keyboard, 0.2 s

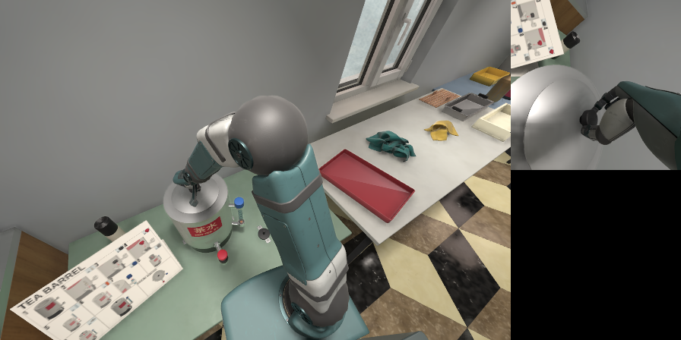R -238 626 469, 14 94 32, -94 2 35, 17, tips 17 24 124, 18 67 125, 6 45 62. Base. Camera 990, 0 75 66, 100 0 0

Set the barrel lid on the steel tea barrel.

> f5 w1 x15
